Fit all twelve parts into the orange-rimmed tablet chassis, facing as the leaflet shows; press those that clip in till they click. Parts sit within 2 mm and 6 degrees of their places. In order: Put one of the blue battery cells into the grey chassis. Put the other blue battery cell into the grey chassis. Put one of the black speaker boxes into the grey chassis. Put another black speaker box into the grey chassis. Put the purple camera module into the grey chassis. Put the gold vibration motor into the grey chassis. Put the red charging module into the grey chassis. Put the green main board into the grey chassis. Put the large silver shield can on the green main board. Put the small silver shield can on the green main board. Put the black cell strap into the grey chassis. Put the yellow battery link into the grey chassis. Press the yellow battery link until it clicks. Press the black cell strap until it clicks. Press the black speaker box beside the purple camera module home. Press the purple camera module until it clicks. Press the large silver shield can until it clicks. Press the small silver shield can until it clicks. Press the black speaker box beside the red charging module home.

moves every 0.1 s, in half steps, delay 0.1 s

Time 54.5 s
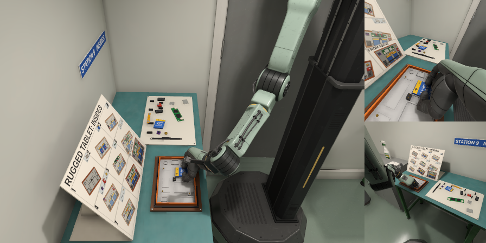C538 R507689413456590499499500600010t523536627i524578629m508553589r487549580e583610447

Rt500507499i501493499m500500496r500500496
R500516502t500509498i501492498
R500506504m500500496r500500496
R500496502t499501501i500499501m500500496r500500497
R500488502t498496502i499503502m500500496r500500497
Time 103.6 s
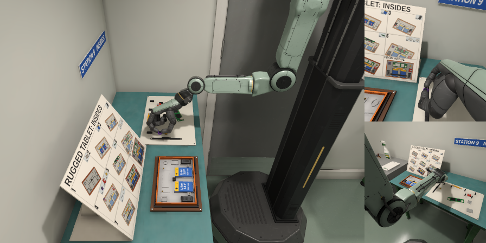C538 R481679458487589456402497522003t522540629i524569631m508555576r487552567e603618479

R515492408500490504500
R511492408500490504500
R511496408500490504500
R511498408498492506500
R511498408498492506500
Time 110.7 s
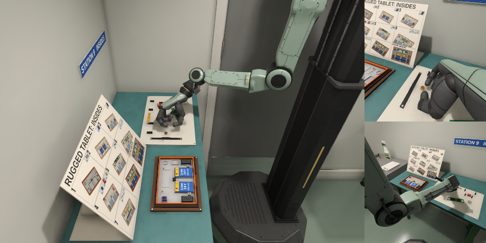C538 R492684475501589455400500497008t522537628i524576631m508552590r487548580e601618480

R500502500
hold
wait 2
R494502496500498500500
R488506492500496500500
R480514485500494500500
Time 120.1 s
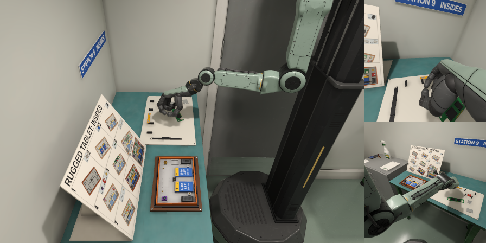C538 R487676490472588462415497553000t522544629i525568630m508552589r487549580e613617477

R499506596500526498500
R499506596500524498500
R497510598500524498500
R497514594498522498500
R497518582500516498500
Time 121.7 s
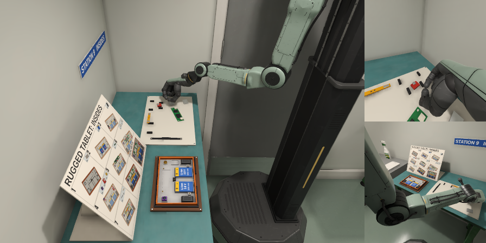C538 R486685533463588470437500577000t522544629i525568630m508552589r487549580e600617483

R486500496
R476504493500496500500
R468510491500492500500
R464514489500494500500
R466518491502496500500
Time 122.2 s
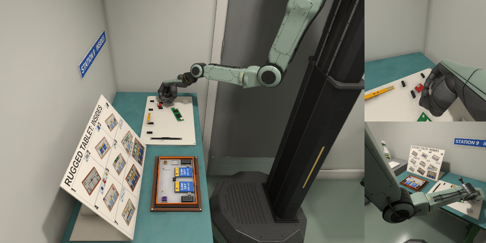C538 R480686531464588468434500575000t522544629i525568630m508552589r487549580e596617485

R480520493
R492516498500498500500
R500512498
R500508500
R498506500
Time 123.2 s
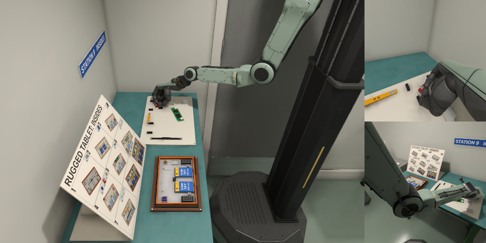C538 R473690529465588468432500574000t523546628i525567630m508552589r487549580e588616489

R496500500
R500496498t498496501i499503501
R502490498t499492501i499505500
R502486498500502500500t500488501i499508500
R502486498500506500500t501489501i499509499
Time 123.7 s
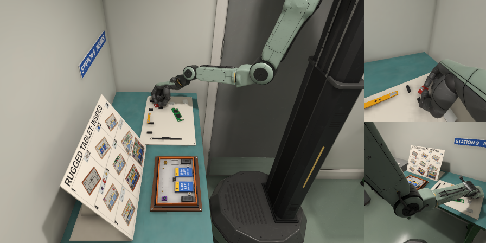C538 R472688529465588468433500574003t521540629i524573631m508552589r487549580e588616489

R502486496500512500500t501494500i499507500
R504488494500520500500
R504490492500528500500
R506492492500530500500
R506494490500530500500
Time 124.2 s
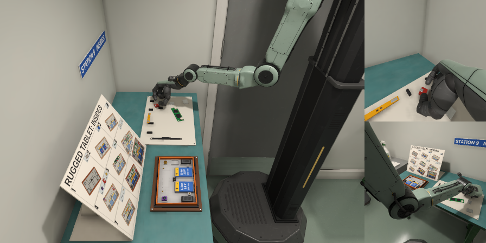C538 R473685528460588475447500585016t522532629i523581631m508552589r487549580e592616485

R506496490500530500500
R504496490500530500500
R504496492500526502500
R504498492500520502500
R504500494500516500500
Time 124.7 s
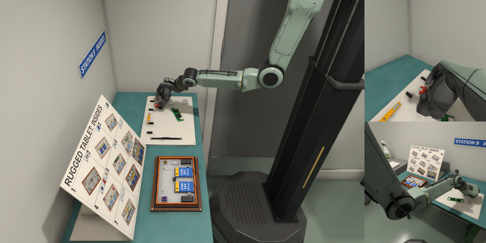C538 R474684526454588486471500596016t522532629i523581631m508552589r487549580e594617482

R502500496500510500500
R502500498500506500500
R502502498
hold
hold
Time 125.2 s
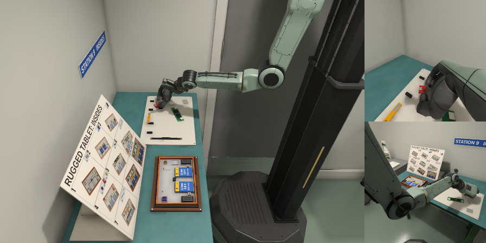C538 R475684526453588490478500598016t522532629i523581631m508552589r487549580e594617482

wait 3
R498500502
R496502502500496500500
R492504504500490498500
R490506508500484500500
R486508510498480500500
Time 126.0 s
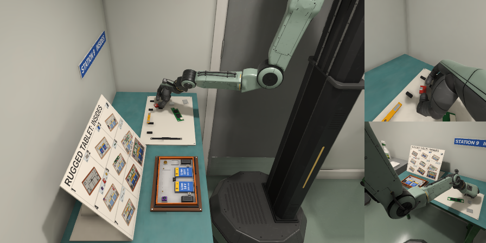C538 R474685526454588487473500596016t522532629i523581631m508552589r487549580e593617482

R486512512498476500500
R488512510500478500500
R492514506500482500500
R494514504
R498514502
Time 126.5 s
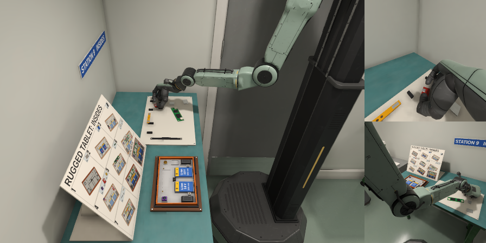C538 R471688528458588478455501589016t522532629i523581631m508552589r487549580e589616485

R500510500500500500500
R502506500
R502504500
hold
Rt499502500i500498500
Rt500505500i501494500
hold
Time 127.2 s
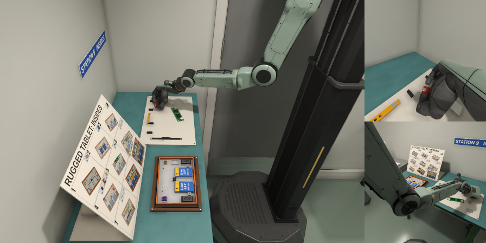C538 R470690528458588478455501589015t523532629i523581631m508552589r487549580e588616486

Rt499503500i501494500
R500502500i501494500
Rt499500499i500497498m500500499
Rt500504498i501494496m500500497r500500497
Rt500507497i501492495m500499496r500500496
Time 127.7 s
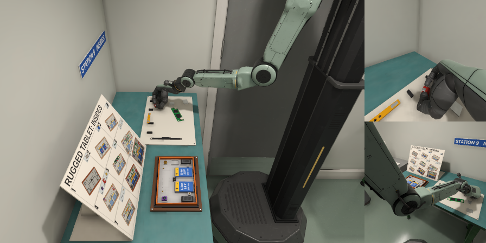C538 R470690528458588478455501589009t523535629i524575631m508552589r487549579e588616486

Rt500507497m500500496
Rt500509497i502490496m500500496r500500497
Rm500500496r500500497
Rm500500496r500500497
Rt500509496m500500496r500501497
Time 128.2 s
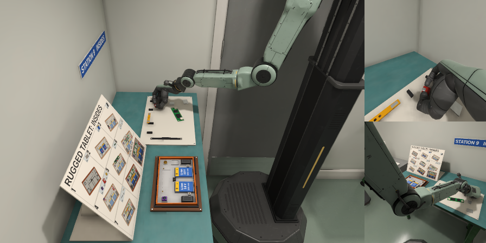C538 R470690528458588478455501589009t523535629i524575631m508552582r487549574e588616486

Rm500500496r500501497
hold
Rm500501498r500501497
R500496500
R500488498
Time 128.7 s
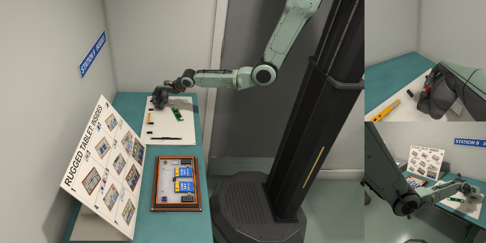C538 R471690528458588478455501589009t523535629i524575632m508553577r487550569e588616486

R504472492500504502500t500506497i501492496m500501498r499501498
R511462484500512500500t499504498i500494497
R519466467500522500500i501494497m500501499r500501500
R528474451500530500500t500505498i502493497
R530482443500534500500t500506497i501492496
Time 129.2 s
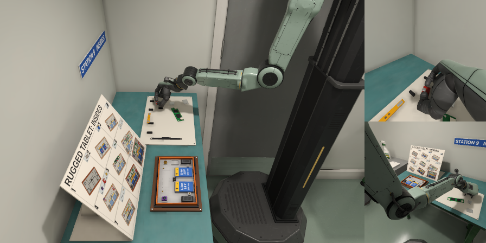C538 R474683523455588483467501594010t523535629i524575632m508554575r486552567e593617483

R526488439500534500500t500507497i501491496
R524494437500534500500t501508496i502490495
R520496439500536498500t501509496i502490495
R518498439500536498500r500500499
R516500436500534500500
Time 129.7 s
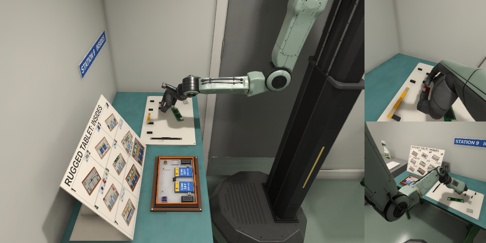C538 R481680507452588500500500600010t523535629i524574632m508554575r486552568e598617479

R516502434500534500500
R514502434498536498500
R514504434498536498500
R512508434498536498500
R510514432498536498500
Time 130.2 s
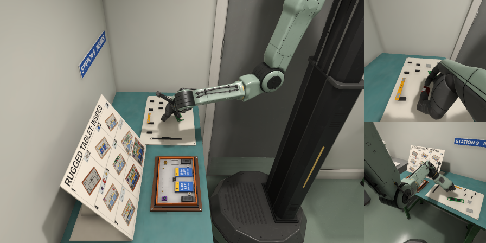C538 R486680490454587516533500594010t523535629i524574632m508554575r486552567e588616474

R510518430498534498500
R510524442498528498500
R507530458498520496500
R505530476498512496500
R502526490
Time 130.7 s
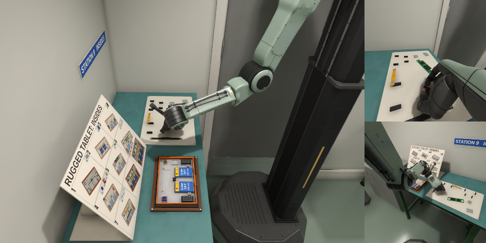C538 R489687476460588527557500582010t523535629i524574632m508554575r486552567e573611465

R502518498t500507497i501491496
R500508498t500505498i501494497
Rt500504498i501495497
Rt500503499i501496498r500500501
R500502500t500501499i500498499r500500501
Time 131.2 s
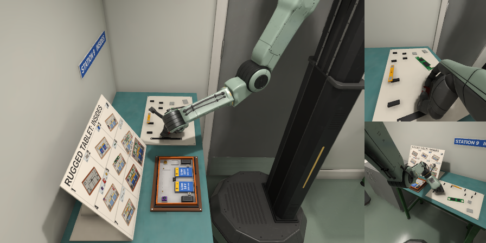C538 R489690475461588527557500582010t523535629i524575631m508554575r486552567e570610463

Rt500499500i500500501r500500499
Ri500501500r500500499
Rt500499500
Rt500497500i500505499m500499504r500499504
Rt499497500m500498508r500497507
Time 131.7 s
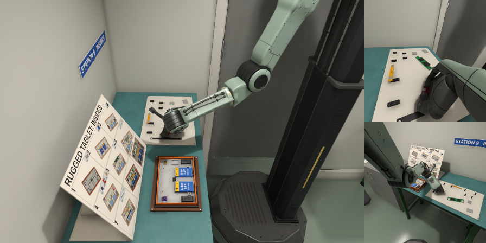C538 R489690475461588527557500582012t523534629i524575631m508554576r486552567e570610463

Rt499499500i499504500m500498509r500497509
Ri499501500m500500508r500498508
Rm500500506
Rr500500503
hold
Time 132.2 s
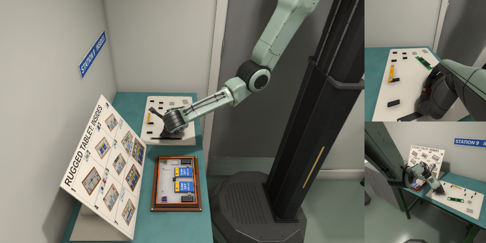C538 R489690475461588527557500582014t522532629i523580631m508552588r487548578e570610463

hold
R500492500t500499500i500501500m499500501r500500501
R500486500
R500482500500494500500
R500482502500486502500
R502488502500476500500
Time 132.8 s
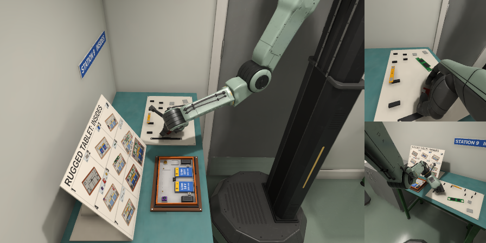C538 R489687475461588526556500583015t522532629i523581631m507552590r487548580e572611464

R502494502500468500500
R502496502500464500500
R500494504500464502500
R500496504500464502500
R500496502502464500500
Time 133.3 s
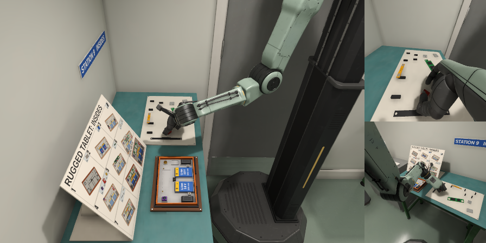C538 R489685475455588513529501596016t522532629i523581631m507552590r487548580e586615470

R500496502502464500500
R500496502500464502500
R502496504498464502500
R502496504500464500500
R500496502500464500500
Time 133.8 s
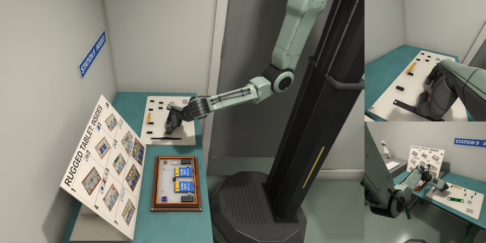C538 R489684475454588497495500600016t522532629i523581631m507552590r487548580e600617476

R498496502500464502500
R500498504500464502500
R500496504500462502500
R500496504500464500500
R500498504500464500500
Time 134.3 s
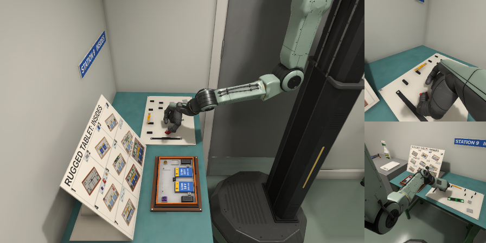C538 R488683475457588481460500592016t522532629i523581631m507552590r487548580e611618480

R500498502500464500500
R500498504500464500500
R498496504500464500500
R500498504500466500500
R500498504500468500500
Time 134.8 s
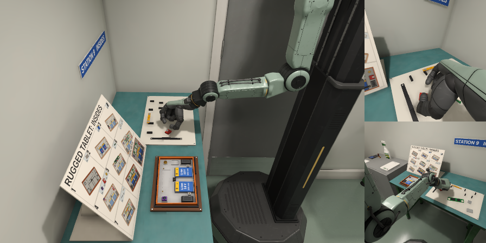C538 R489682476467589468431500572016t522532629i523581631m507552590r487548580e616617479

R500498504500468500500
R498498504500468500500
R498498504500468500500
R498498504500466500500
R498498504500464500500
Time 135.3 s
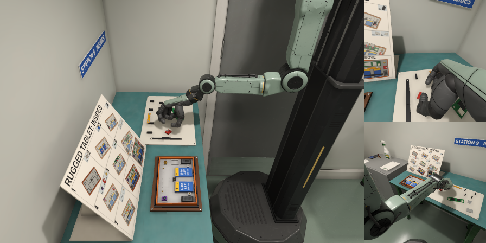C538 R489682476478589460412500548016t522532629i523581631m507552590r487548580e614617478

R498498504500464502500
R498498502500462502500
R498498502500462500500
R498500504500464498500
R498500506500464498500
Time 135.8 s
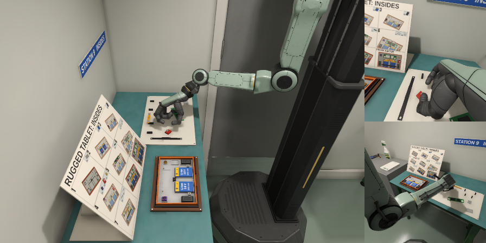C538 R489681477493589454401500515016t522532629i523581631m507552590r487548580e605618479

R498500506500462500500
R498500504500462500500
R498500504500464500500
R498500502500464500500
R498500504502464500500
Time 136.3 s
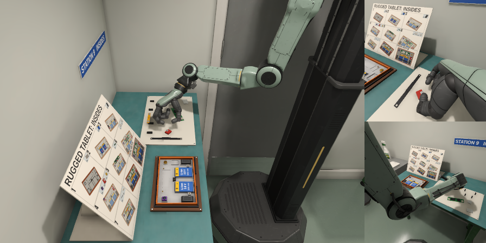C538 R489681478509589455402500480016t522532629i523581631m507552590r487548580e592617484

R498500504502464500500
R498502502500464498500
R498502502500464498500
R498502502500464500500
R498502502500464500500
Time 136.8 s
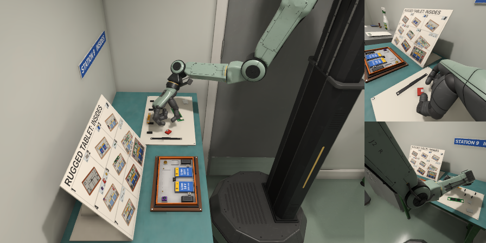C538 R489682479524589461415500447016t522532629i523581631m507552590r487548580e577613490

R498502502500464500500
R498502502500466500500
R498502500500470500500
R498502500500476500500
R500502500500484500500
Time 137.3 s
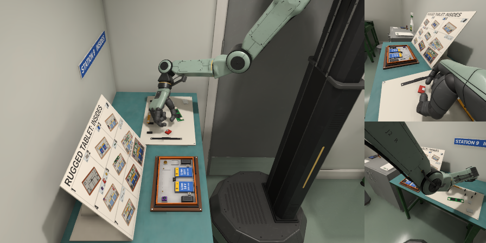C538 R489683480535589471437500423016t522532629i523581631m507552590r487548580e562606495

R500502500502490500500
R500504500
R500506500
hold
hold
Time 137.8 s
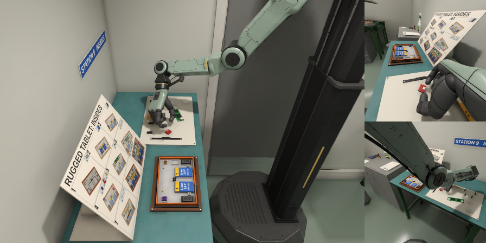C538 R490684480537589475444500417016t522532629i523581631m507552590r487548580e557603496

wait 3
R500504494
R500508486
R501516478
R501522472
R501522478
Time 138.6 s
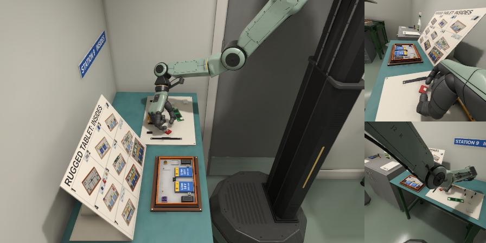C538 R490686477537589475444500417016t522532629i523581631m507552590r487548580e557603495

R500520490
R500512498
R500506502
hold
hold
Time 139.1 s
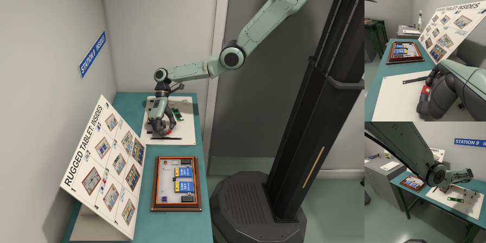C538 R490691475537589475444500417016t522532629i523581631m507552590r487548580e555603494

Rt500502500i500498500
Rt500505500i501494500
hold
Ri501494500
Rt500502500i500494500
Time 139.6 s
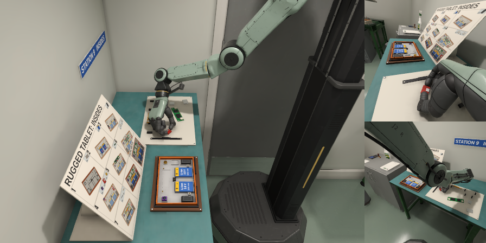C538 R490691475537589475444500417009t522536629i524576631m507552590r487548580e555603494

Rt500499499i500497499
Rt501503497i501495496m501500497r500501497
Rt501507496i502493495m501500496r500500496
Rt501508496m500500496
Rt500509496i501490496m500500496r500500497
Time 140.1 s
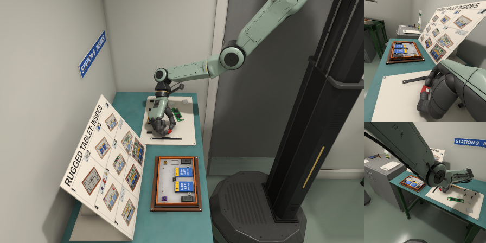C538 R490691475537589475444500417009t523535629i524575631m508552586r487549577e555603494

Rm500500496r500500497
Rm500500496r500500497
Rm500500496r500501497
Rm500500496r500501497
hold
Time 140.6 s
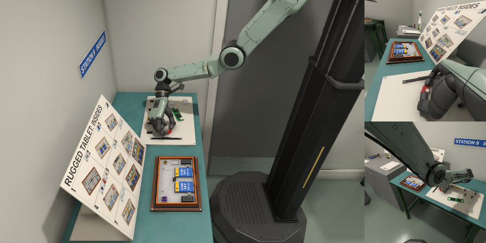C538 R490691475537589475444500417009t523535629i524575631m508552580r487549572e555603494

R500498498m500501497r500501497
R500494498
R500486498
R502474494498504500500m500501499r500501498
R504466486498512500500
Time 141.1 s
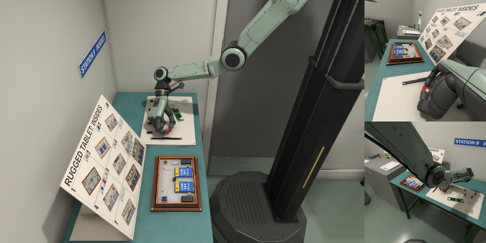C538 R489688474537589475443500418009t523535629i524575631m508553576r486550569e556603494

R507468468500522500500
R512474450502528498500
R514482440500532498500
R514490438500534500500
R514494440500534500500
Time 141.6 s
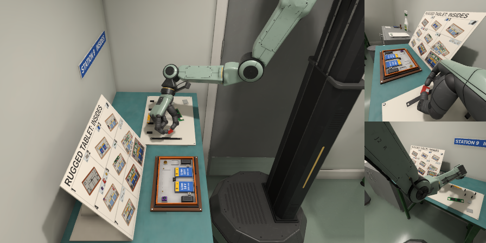C538 R492681462530589467425501434010t523535629i524575631m508554576r486551567e574612487

R514496442498534500500
R512498442498534500500
R512500440500534500500
R514502440500534502500
R514504440500536502500
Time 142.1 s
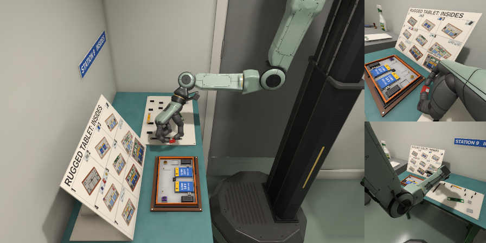C538 R494680446518590460408501461010t523535629i524575631m508554576r486551567e593617480

R514508440500536500500
R512510438500534500500
R512512444500530500500
R509516454498524500500
R507520470498514500500
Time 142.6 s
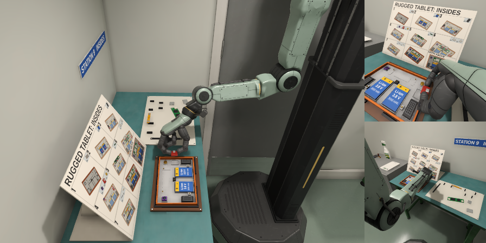C538 R497683430505590456400502491010t523535629i524575631m508554576r486551567e607618479

R503522482
R500518492
R500512498
hold
hold
